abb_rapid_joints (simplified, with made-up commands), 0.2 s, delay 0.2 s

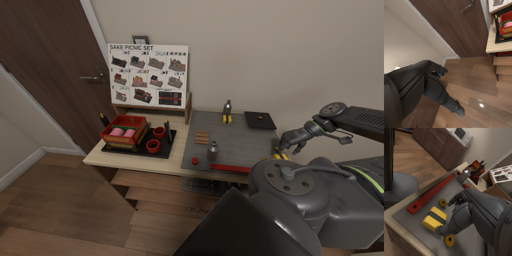R joints 72 137 -100 94 141 -78 -105, 85 -566 894, -5 6 -100, 67 74 1, 37, tips 13 5 105, 13 73 105, 5 36 62, -8 34 55, -18 32 50. L joints 8 117 19 114 107 -70 33, 427 341 1163, 0 0 -100, -100 0 0, 81, tips 13 10 103, 18 -89 104, 3 -90 105, -11 -90 102, -24 -88 86. Torso joints 655. Base. Head -42 43. Camera 111 -57 1331, 54 -50 -68, -67 -74 0
T_ROB_R: MoveAbsJ [71.6,137.2,-99.8,94.1,141.0,-78.4,-104.9], v10, fine, tool0;
T_ROB_R: g_MoveTo 37.2;
T_ROB_R: Set_thumb [12.8,5.1,104.6];
T_ROB_R: Set_index [12.5,73.4,105.5];
T_ROB_R: Set_middle [5.1,36.4,62.0];
T_ROB_R: Set_ring [-8.0,33.7,55.2];
T_ROB_R: Set_little [-17.7,32.3,49.8];
T_ROB_L: MoveAbsJ [8.1,117.1,19.1,114.4,107.3,-69.6,32.6], v10, fine, tool0;
T_ROB_L: g_MoveTo 80.6;
T_ROB_L: Set_thumb [12.7,10.4,103.3];
T_ROB_L: Set_index [17.7,-89.0,104.3];
T_ROB_L: Set_middle [3.3,-89.5,105.2];
T_ROB_L: Set_ring [-10.5,-90.1,102.1];
T_ROB_L: Set_little [-23.6,-87.9,85.7];
Set_torso [654.7];
Set_base [0.0,0.0,0.0];
Set_head [-42.4,42.6];

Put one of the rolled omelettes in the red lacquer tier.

T_ROB_R: MoveAbsJ [69.9,136.1,-101.2,93.3,142.0,-77.1,-106.9], v40, fine, tool0;
T_ROB_R: g_MoveTo 37.1;
T_ROB_R: Set_thumb [12.8,5.3,104.6];
T_ROB_R: Set_index [12.5,73.1,105.5];
T_ROB_R: Set_middle [5.1,36.4,62.1];
T_ROB_R: Set_ring [-8.0,33.6,54.5];
T_ROB_R: Set_little [-17.9,32.4,49.4];
T_ROB_L: MoveAbsJ [8.1,117.1,19.1,114.4,107.4,-69.7,32.5], v10, fine, tool0;
Set_base [0.0,0.1,0.0];
Set_head [-42.3,42.6];
